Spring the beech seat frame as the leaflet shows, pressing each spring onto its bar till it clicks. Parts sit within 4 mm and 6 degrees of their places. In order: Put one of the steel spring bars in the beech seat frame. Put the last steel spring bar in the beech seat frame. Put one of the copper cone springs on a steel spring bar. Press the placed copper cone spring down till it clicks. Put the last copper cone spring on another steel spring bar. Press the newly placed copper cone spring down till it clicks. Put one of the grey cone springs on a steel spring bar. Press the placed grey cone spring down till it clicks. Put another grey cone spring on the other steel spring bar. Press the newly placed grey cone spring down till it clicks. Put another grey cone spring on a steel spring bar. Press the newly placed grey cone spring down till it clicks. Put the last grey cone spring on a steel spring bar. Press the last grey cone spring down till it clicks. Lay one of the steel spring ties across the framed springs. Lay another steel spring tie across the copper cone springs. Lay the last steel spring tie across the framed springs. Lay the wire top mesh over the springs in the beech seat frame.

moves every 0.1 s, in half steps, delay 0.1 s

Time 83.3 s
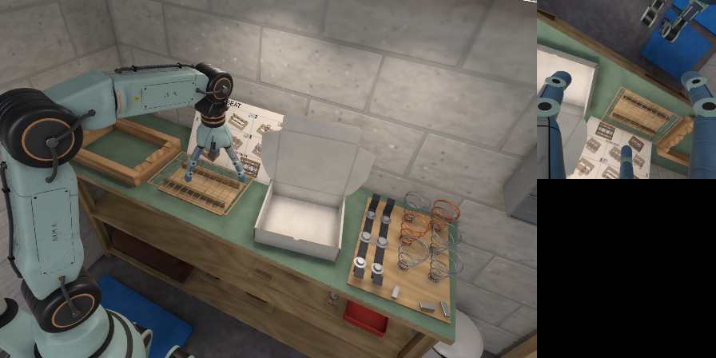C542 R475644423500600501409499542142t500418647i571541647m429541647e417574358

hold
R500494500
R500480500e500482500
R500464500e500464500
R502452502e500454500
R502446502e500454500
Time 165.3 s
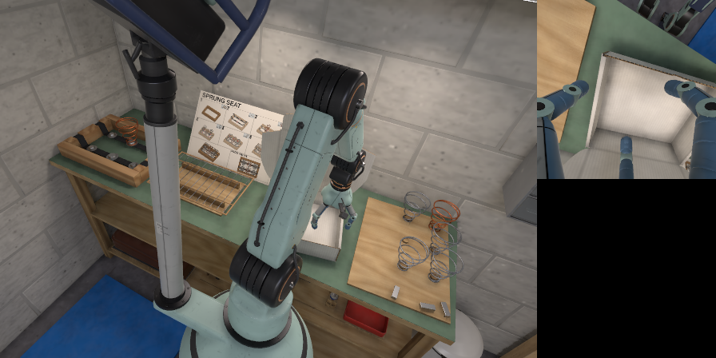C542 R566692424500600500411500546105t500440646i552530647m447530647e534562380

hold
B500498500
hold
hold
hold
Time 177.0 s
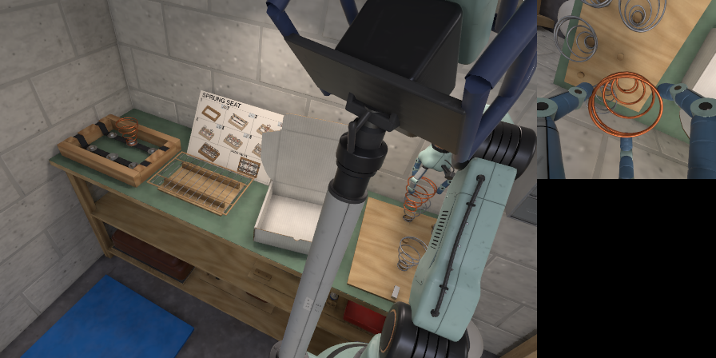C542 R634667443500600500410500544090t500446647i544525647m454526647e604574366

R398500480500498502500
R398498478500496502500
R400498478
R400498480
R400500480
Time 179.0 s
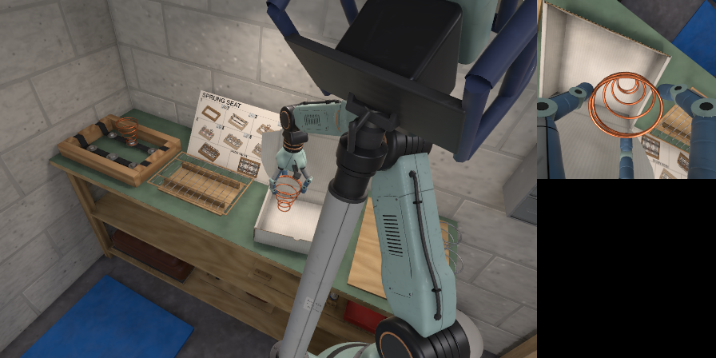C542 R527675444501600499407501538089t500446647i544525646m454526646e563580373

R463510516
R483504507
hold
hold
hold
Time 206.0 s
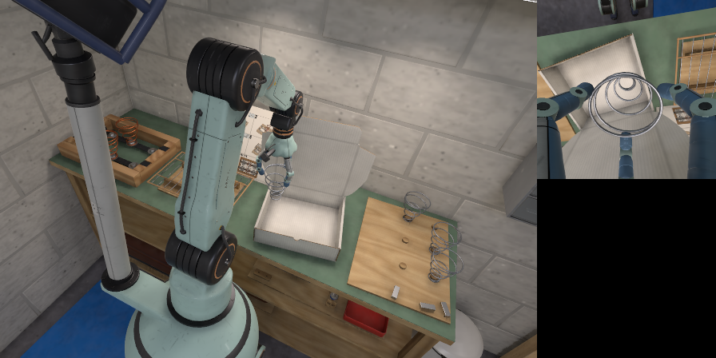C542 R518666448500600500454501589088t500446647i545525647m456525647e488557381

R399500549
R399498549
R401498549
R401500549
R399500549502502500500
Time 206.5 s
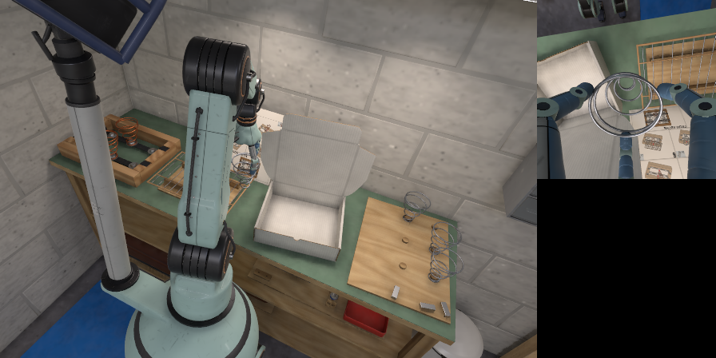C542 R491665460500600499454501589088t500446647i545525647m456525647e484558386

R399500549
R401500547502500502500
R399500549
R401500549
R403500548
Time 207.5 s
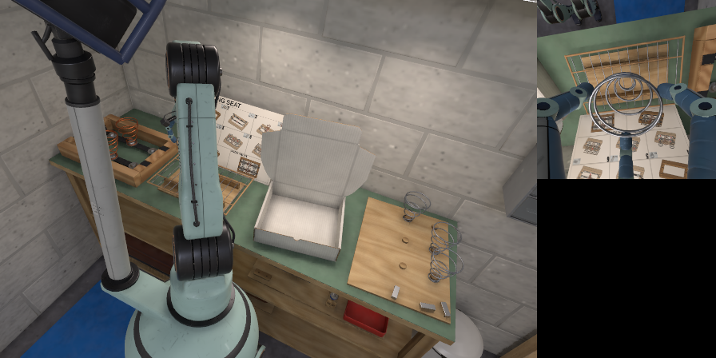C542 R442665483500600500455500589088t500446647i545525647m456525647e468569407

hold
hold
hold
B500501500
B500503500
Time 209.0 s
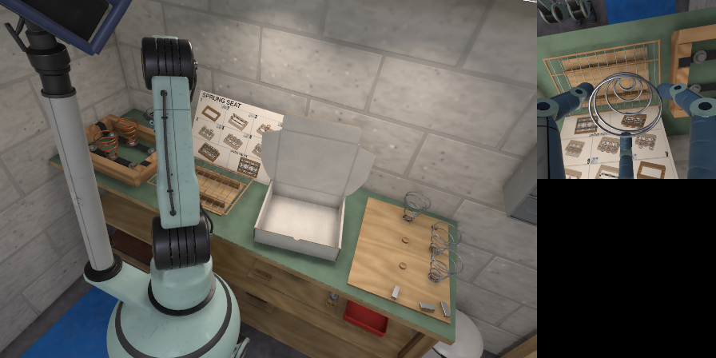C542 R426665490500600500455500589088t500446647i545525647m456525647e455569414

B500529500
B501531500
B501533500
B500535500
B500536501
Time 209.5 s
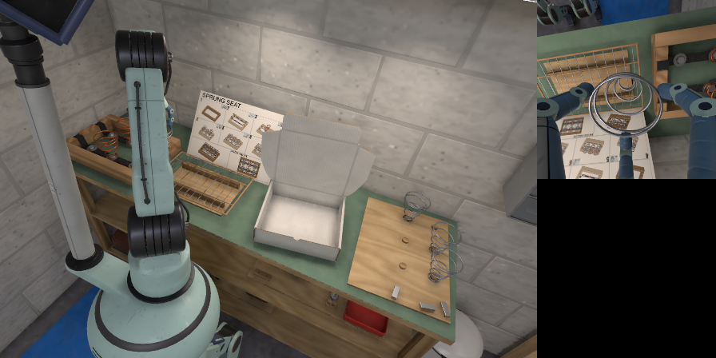C542 R411665497500600500455500589088t500446647i545525647m456525647e440569421

Ri496497499m505499499 B500537501
B500538500
B500538500
B500539500
B500540500
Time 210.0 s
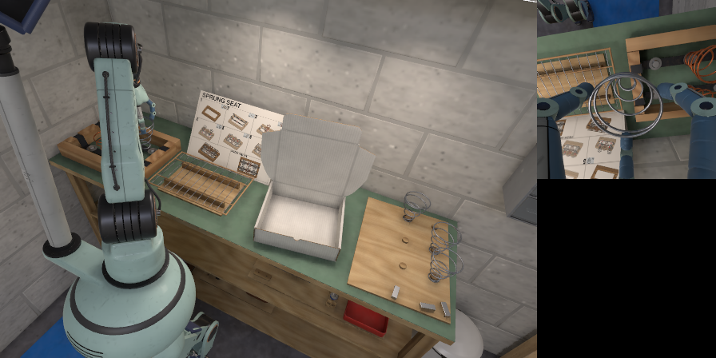C542 R392666506500600500455500589088t500446647i545524646m457525646e421569429

Ri496499500m503498500 B500540500
B500539500
B500539500
B501539500
B501538500
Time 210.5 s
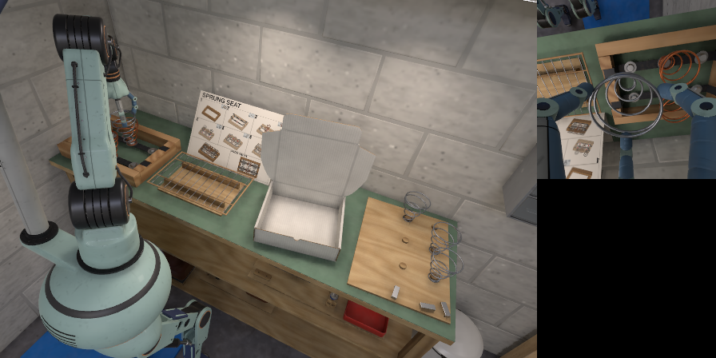C542 R372665515500600500455500589088t500446647i545525646m456525646e402569438

B500538500
B500536500
B500535500
B500534500
B500533500
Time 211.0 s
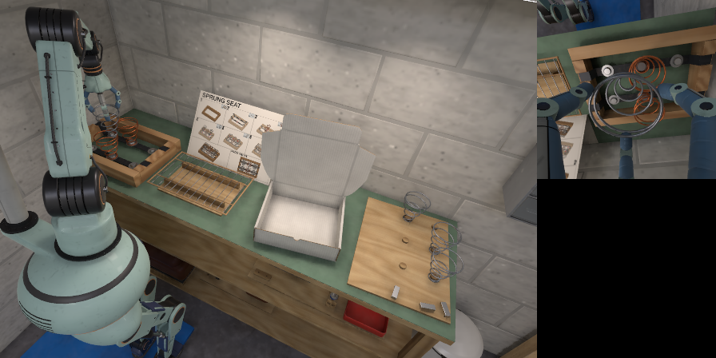C542 R352665524500600500455500589088t500446647i545525646m456525646e380569449

B500531501
B500528501
B500526500
B500524500
B500522500
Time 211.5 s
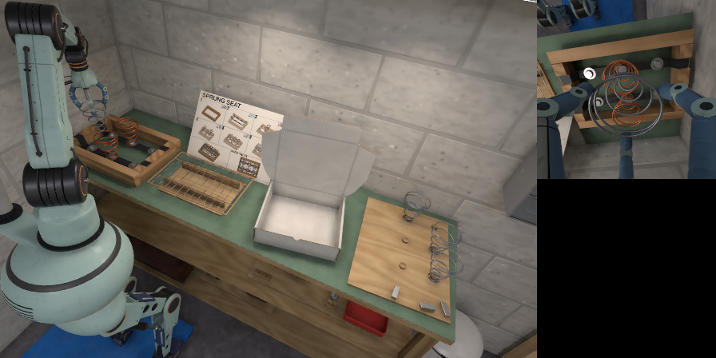C542 R339665530500600500455500589088t500446647i545525646m456525646e368569454

B500520500
B500517500
B500515500
B500512500
B500509500
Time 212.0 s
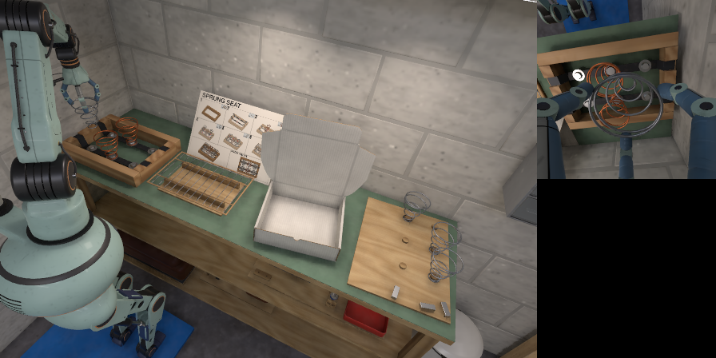C542 R331665534500600500455500589088t500446647i545525646m456525646e359569458

B501506500
B501504500
hold
hold
Rt500503499i496498500m503497500
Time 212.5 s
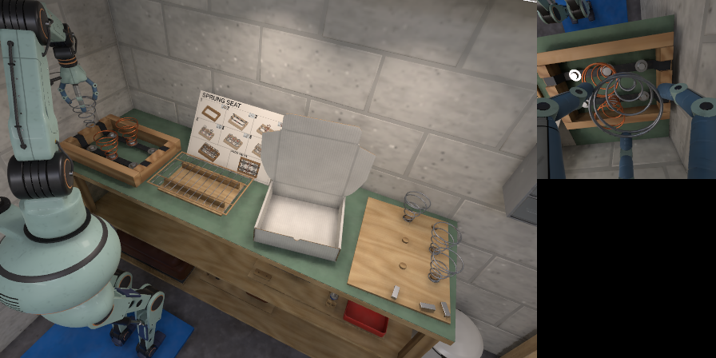C542 R328666535500600500455500589088t500446647i545525646m456525646e356569460

hold
hold
hold
R500510512
R502520527
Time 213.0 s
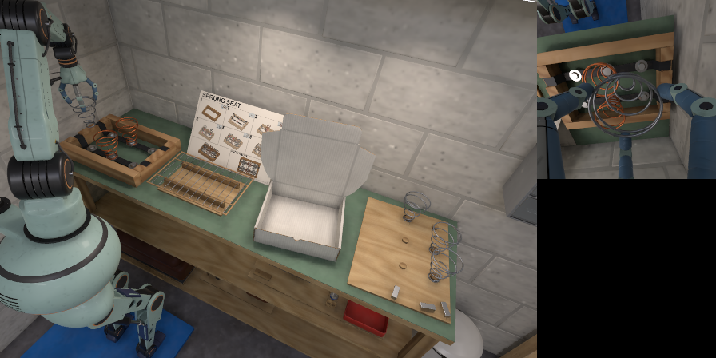C542 R328666535500600500455500589088t500446646i545525646m456524646e356569460

R501536543
R501548557
R502556567
R503558571
R503560573
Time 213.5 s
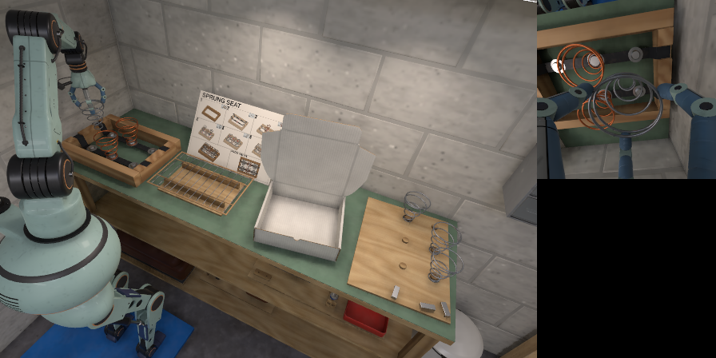C542 R329677549500600499455500589088t500446646i545525646m456524646e353579472

R501560573
R502556567
R501552557m504499500
R500542536
R499530516
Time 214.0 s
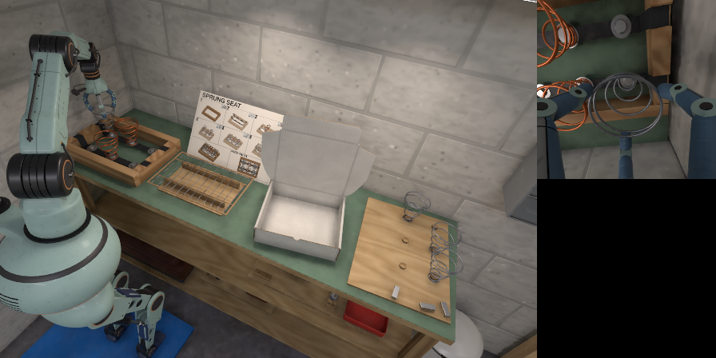C542 R329693567500600499455501589088t500446646i545525646m456524647e351599487

R499514504
R500504502
hold
hold
R500504500
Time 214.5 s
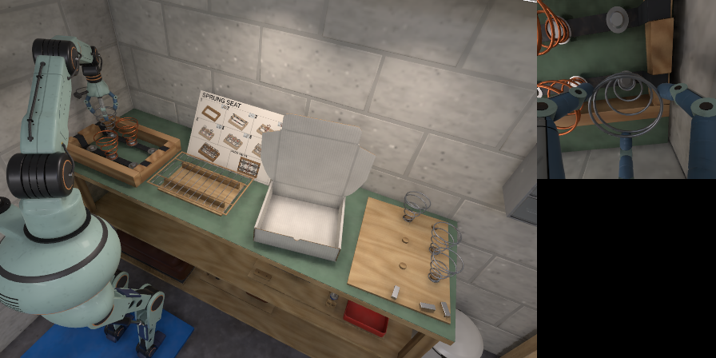C542 R329696568500600500455500589088t500446646i545525646m456525647e350603489

R500508502
R500512502
R500510500
R500510498
R500508500
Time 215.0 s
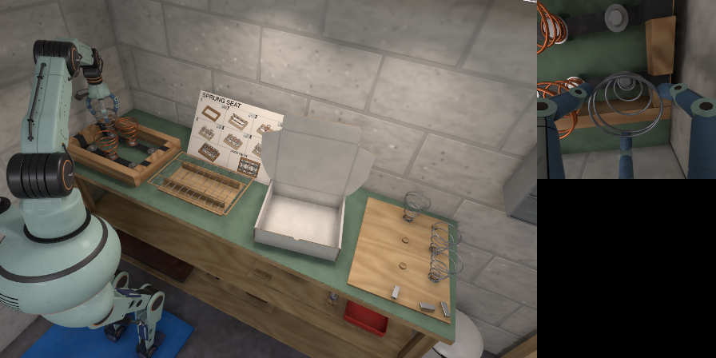C542 R329698568500600500455500589088t500446646i545525646m456525647e350604490

R500506500
hold
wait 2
R500502500
R500506500t500502500i497498500m503499500
Rt500501500i499499500m501500500
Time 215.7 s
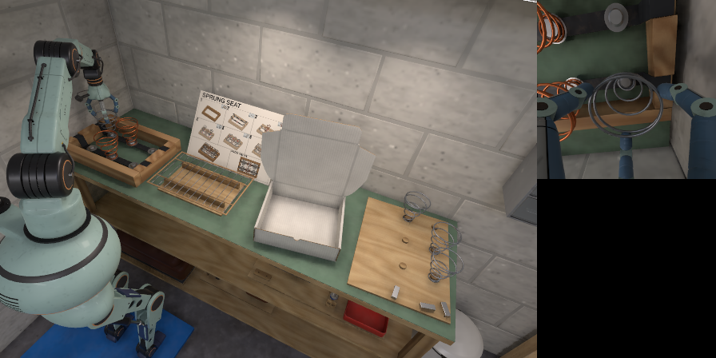C542 R329699568500600500455500589088t500446646i545525646m456525647e350605490

R500502498500500498500t500499500i501501500m499501500
Rt500496500i503502500m497502500
R500498498t500494500i505503500m495502500
R502490500i505503500m494504500
R502482500t500503500i500501500m500501500
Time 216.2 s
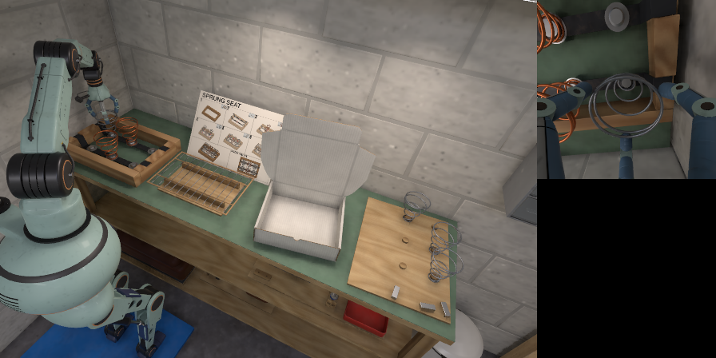C542 R329700568500600500455500589094t500443646i547527647m453526647e350605490

R500476500i498499500m502500500
R500476500
R500486500
hold
hold
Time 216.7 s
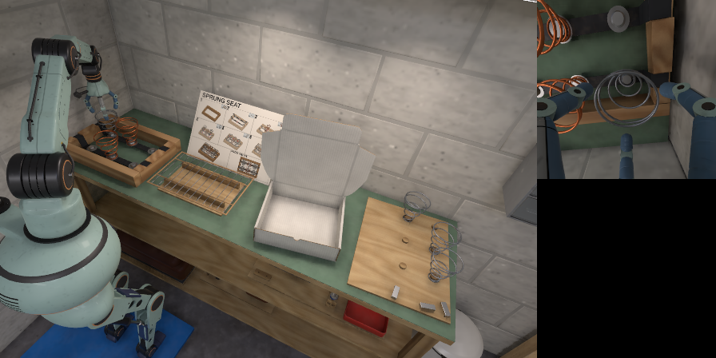C542 R329695568500600500455500589093t500446646i547527647m453527647e350603489

R500500500t500508500i496498500m504497500
hold
Rt500503500i496498500m504497500
Rt500503500i496498500m504498500
Ri498499500m502499500
Rt500504500i496498500m504498500
Rt500501500
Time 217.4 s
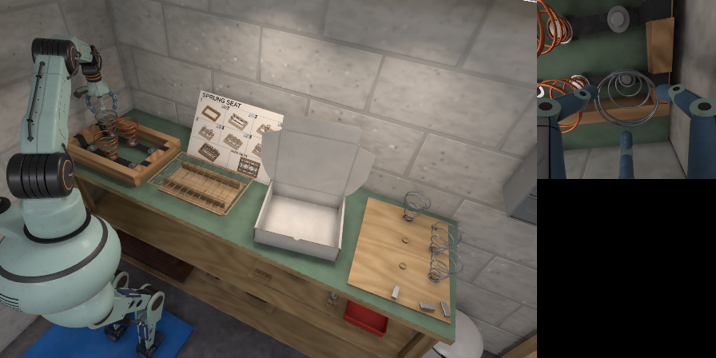C542 R329695568500600500455500589080t500454646i542524647m458524647e350603489

Rt500503500i495497500m505497500
Rt500499500i499500500m501500500
hold
Rm498501500
hold
Ri501500500
R500504500
R500512500500500502500
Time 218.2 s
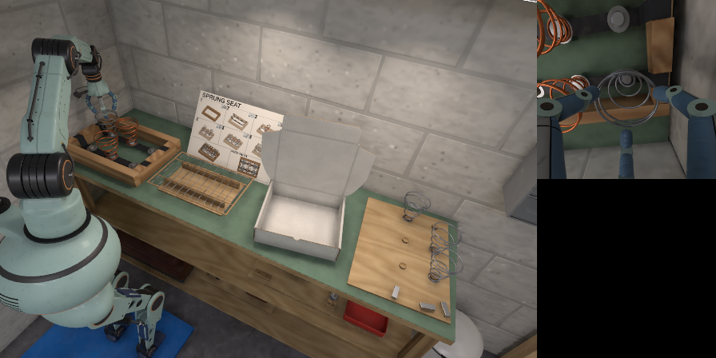C542 R329695568500600500455500589076t500454646i539523647m460523647e350603489

R500518500
R500518500
R500518498498500500500
R500524498
R500528500
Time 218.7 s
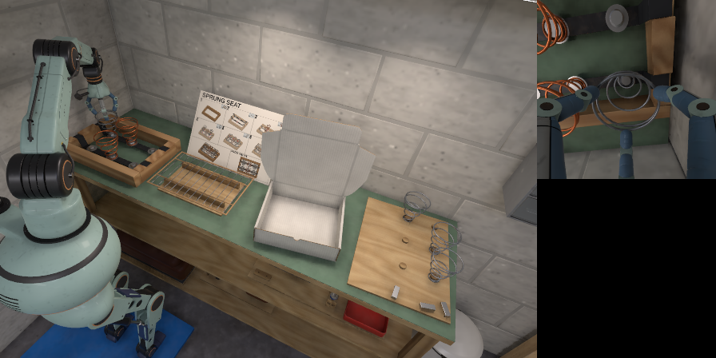C542 R329697568499600501455499589077t500454646i540523646m460523646e350604490

hold
Rm501500501
Rt500501501i500500502
hold
R500516498
R500500498m501500502
R511486494t500487500i512507501m489507501
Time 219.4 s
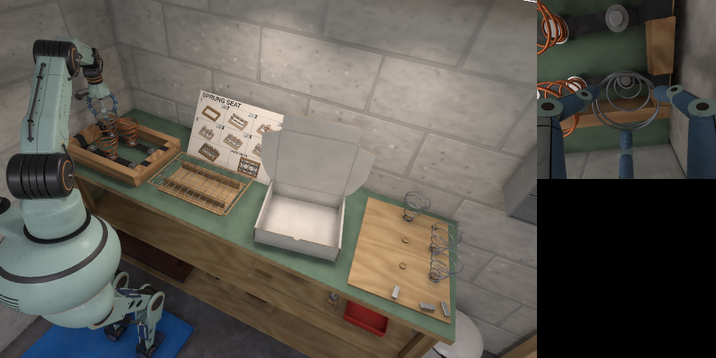C542 R329697568499600500455499589076t500454647i540523646m460523646e350604490

R527474482t500481499i517510500m484510500
R550472465500504500500t500486499i513508499m488507499
R573484451t500495500i505503499m495503499
R584496444500504500500t500501500
R586500443498506500500
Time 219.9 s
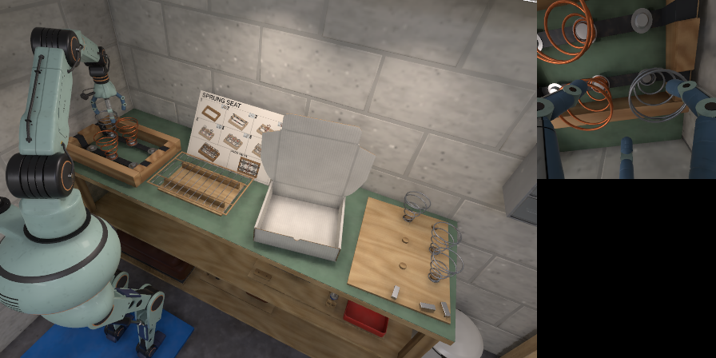C542 R342693560499600500456499590107t500439647i554531647m447531647e356593484

R588500443498506500500i499499500
R588500443498504500500
R586500443498504500500
R586500443498506498500
R588500441500506498500
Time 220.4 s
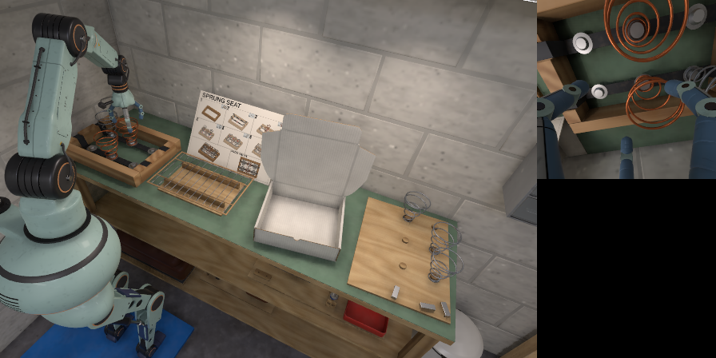C542 R366693544499600500461500592106t500440646i553530647m447531647e368581474

R588500441500504500500
R586500443498504500500
R586500443498504500500
R586498443498506498500
R586500443498506498500
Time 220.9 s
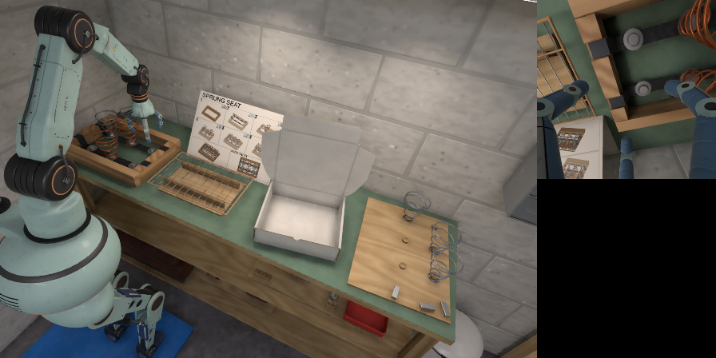C542 R390693529499600500465499594105t500440646i553530647m447531647e378574465

R586500443498504500500
R586500443498504500500
R586500443500506500500
R586500443500506498500
R588500443498504498500
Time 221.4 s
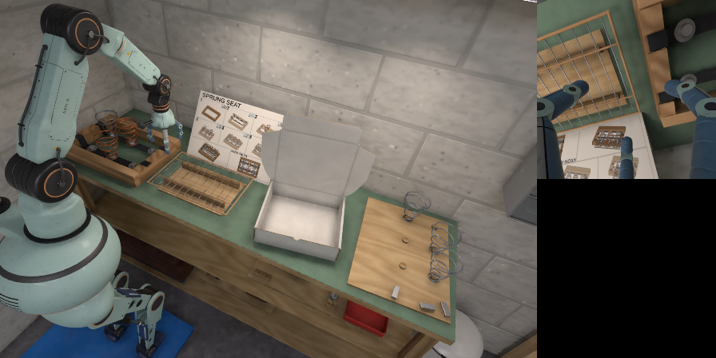C542 R414693513499600500470499595105t500440646i553530647m447531647e387570457

R588500443498504500500
R588500443498506500500
R586500443498506498500
R586500443500504498500
R586500443500504498500
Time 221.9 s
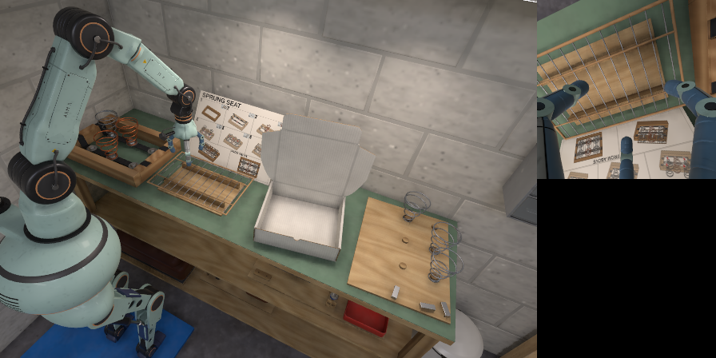C542 R441693496499600500475500597105t500440646i553530647m447531647e399570450

R586500443498506498500
R586502443498506500500
R588502443498504500500
R588500443498504498500
R586500443500506498500
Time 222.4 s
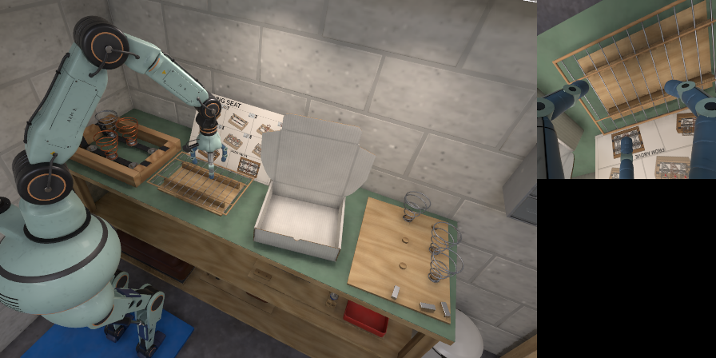C542 R463693482499600500478500598105t500440646i553530647m447531647e408573446

R586500441500506500500
R588500441498504500500
R588502443498504498500
R588502443500506498500
R584500442500506498500
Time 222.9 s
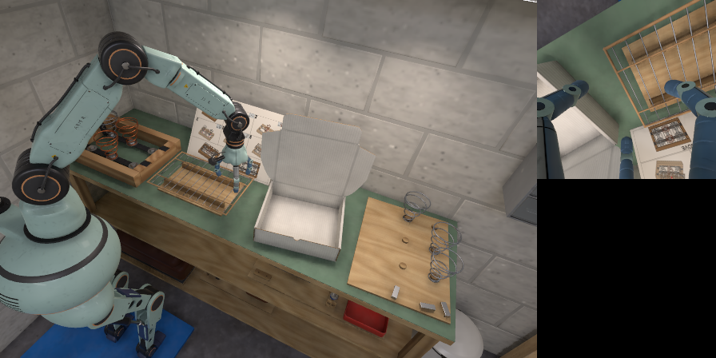C542 R487693466499600500483500599105t500440646i553530647m447531647e421579441

R584500444498504498500
R579500448498504500500
R565502458500504500500
R545502471500504498500
R527500482
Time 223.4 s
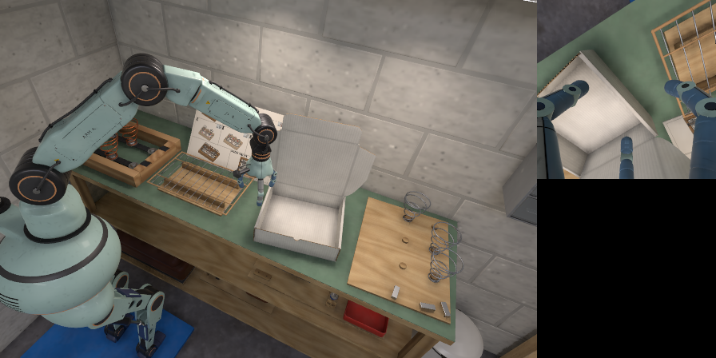C542 R508693452499600500487500599105t500440646i553530647m447531647e435590434

hold
hold
hold
hold
B500498500
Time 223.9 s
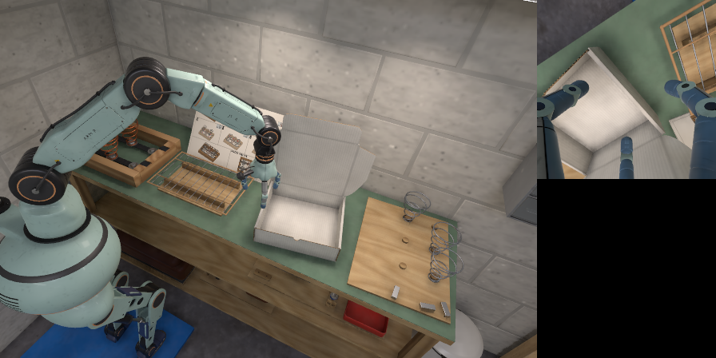C542 R510693451500600500488500599105t500440646i553530647m447531647e435590434

B500495500
B500492500
B500490500
B500488500
B500486500
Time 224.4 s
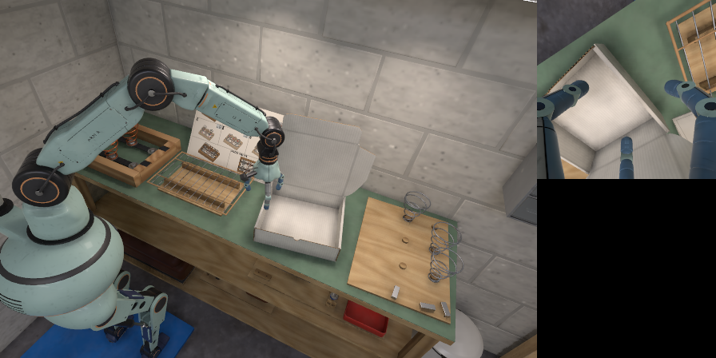C542 R514693450500600500488500599105t500440646i553530647m447531647e439590432

B500484500
B500482500
B500480500
B500477499
B500475499
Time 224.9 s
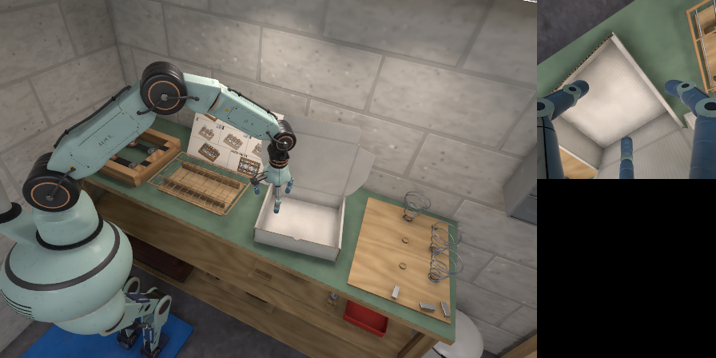C542 R522693446500600500488500599105t500440646i553530647m447531647e446590429

B500474500
B500472500
B500470500
B500468500
B500467500
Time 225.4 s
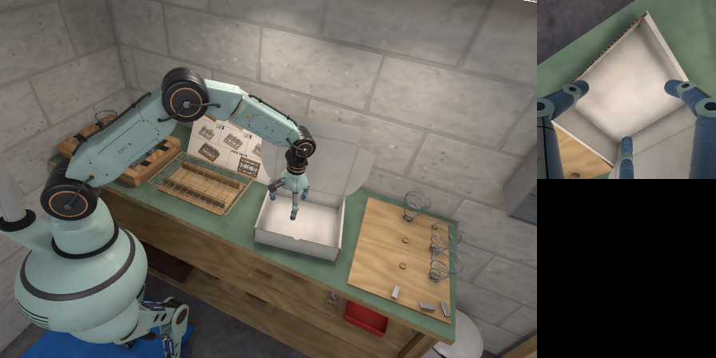C542 R537693439500600500488500599105t500440646i553530647m447531647e463590421

B500466500
B500465499
B500463499
B501463500
B501462500
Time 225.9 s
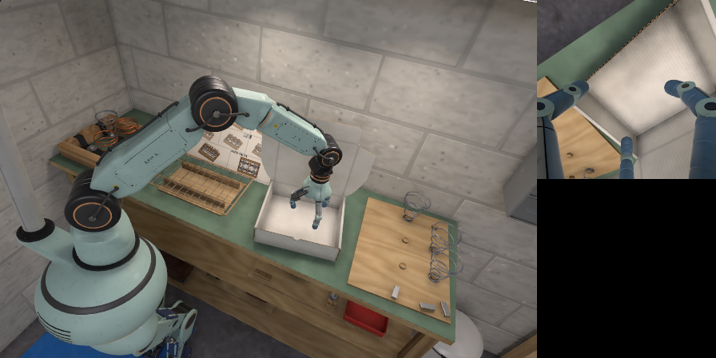C542 R553693431500600500488500599105t500440646i553530647m447531647e477590415

B500461500
B500460500
B500460500
B500460499
B500460499
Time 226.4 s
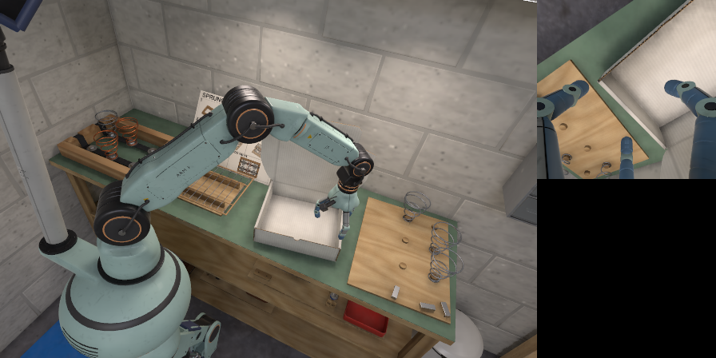C542 R573693422500600500488500599105t500440646i553530647m447531647e496590406

B500460500
B500460500
B500461500
B500462499
B500461499
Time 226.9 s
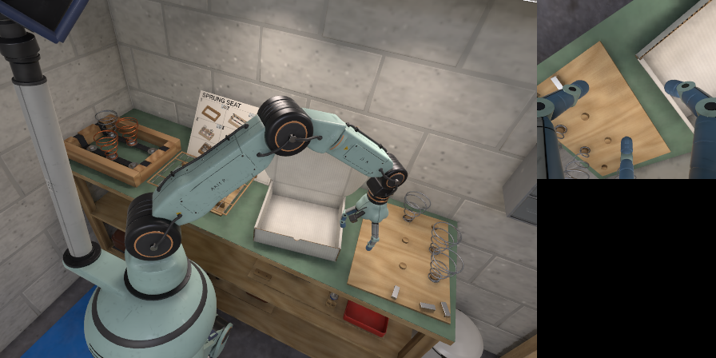C542 R593693413500600500488500599105t500440646i553530647m447531647e516590397

B500462500
B500463500
B500464500
B500465500
B500467500
